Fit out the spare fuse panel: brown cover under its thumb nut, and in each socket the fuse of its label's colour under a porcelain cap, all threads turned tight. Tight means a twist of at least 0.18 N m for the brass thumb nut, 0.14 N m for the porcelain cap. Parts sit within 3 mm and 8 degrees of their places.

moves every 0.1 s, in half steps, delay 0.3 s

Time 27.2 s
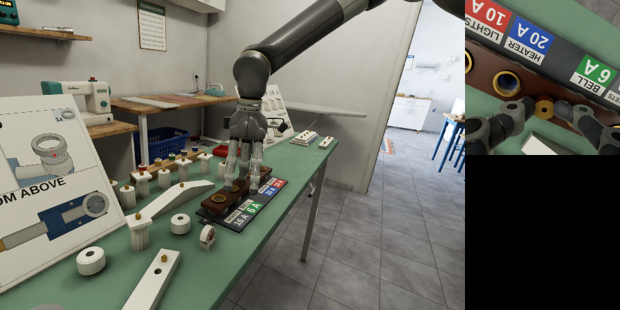C521 R511568406500600500489500401020t500480676i530626655m500523676r470626656e593445400

R503500500500592500500
R503500500500606500500
R503500500500606500500
R503500500500606500500
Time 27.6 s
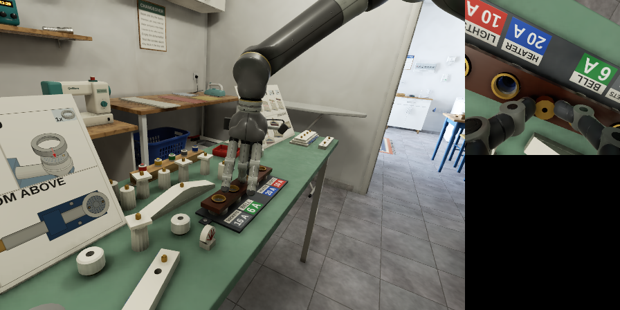C521 R511569406500600500484500401020t500480676i530626655m500523676r470626656e593445399

R503500500500606500500
R501500502500606500500
R501500502500600500500
R501498502502560499500
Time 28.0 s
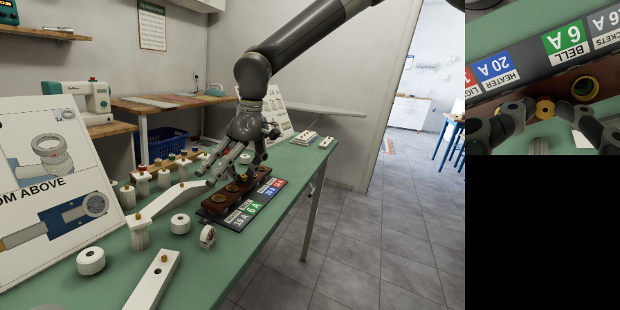C521 R511568406500600500417499444020t500481676i530626655m500524676r470626656e592444392

R502498503502520499500
R502500503500502500500
hold
Rt500497500m500487496r500502498
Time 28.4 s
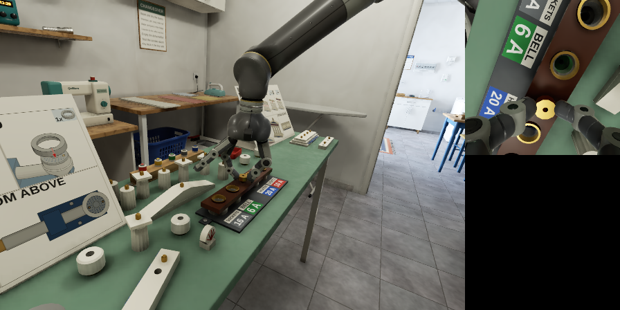C521 R511568405499600500401499515020t500481675i530626655m500524676r470626656e591444385

R501498504t500499500m500495499r500501499
Rm500501500r500501500
Rt500500499m500503500r500501500
Rt500498500m500504500
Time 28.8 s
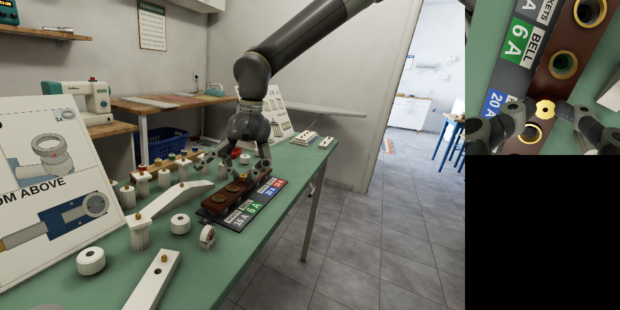C521 R511568405499600500402500519020t500480676i530626655m500524676r470626656e591443385

Rt500497500m500503500
R500498500500492500500r500499501
R502498499500456500500t500493500i500499501
R502500499500418500500m500499501r500499501
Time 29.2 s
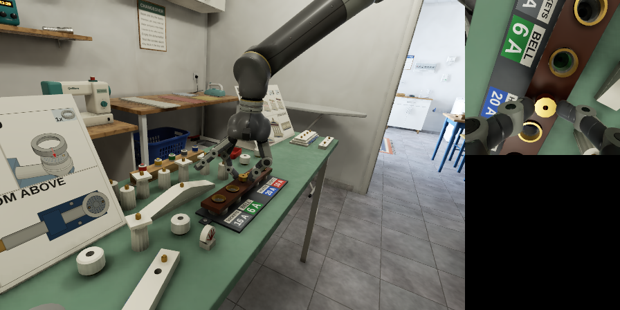C521 R512568406500600500402500519025t500478675i530626655m500526677r470627655e591444385

R500500500500400500500
R498500501500398500500e504502525
R500500500500398500500
R499500498500398500500
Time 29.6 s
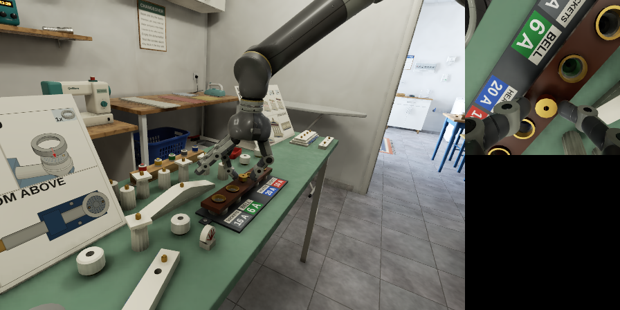C521 R512568406500600500401500486032t500473676i530626656m500528677r470626656e592443389

R500500500500398500500i500499501
R500500500500400500500
R500500500500400500500
R500498500500398500500
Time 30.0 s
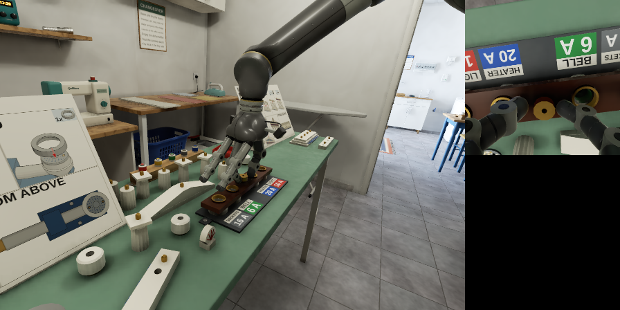C521 R512568406500600500433500426033t500471676i530625656m500527678r470625657e593444395

R501500502500398500500
R500500500500400500500m500501500
R499500498500400500500
R500500500500404500500
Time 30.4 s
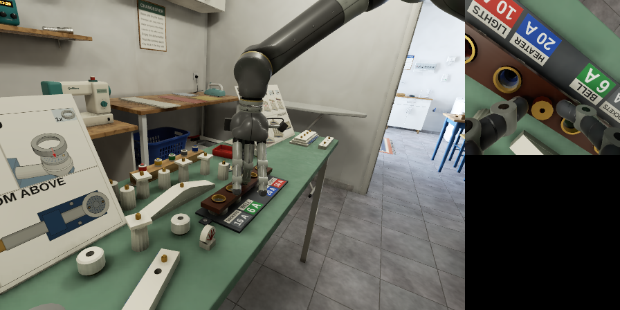C521 R511568406500600500505500400033t500471676i530625657m500527678r470625657e594445402

R501500502500434500500
R500500500500466500500
R499500498500480500500
R500500500500484500500
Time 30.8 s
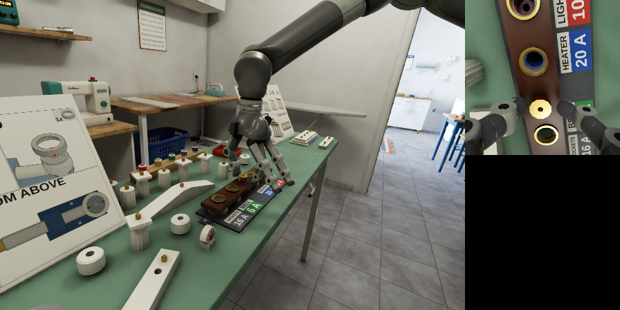C521 R511568406500600500579500439034t500471676i530625657m500528678r470625657e595447407

R501500502500484500500
R502500499500482500500
R502500499500482500500
R502502499500482500500e507514528
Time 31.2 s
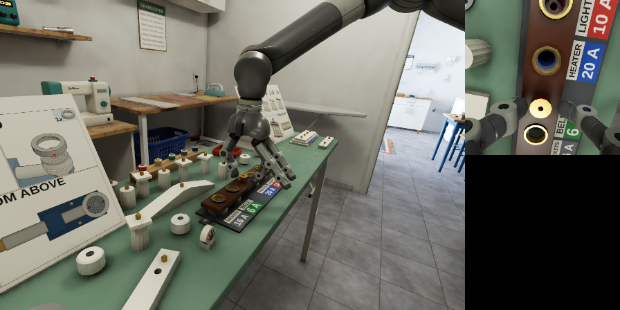C521 R511568406500600500590500457034t500471676i530625657m500528678r470625657e596448409

R502502499500482500500e512530554
R503504500499480498500e515550572
R498500501500482500500e518562575
R497496502e514544550
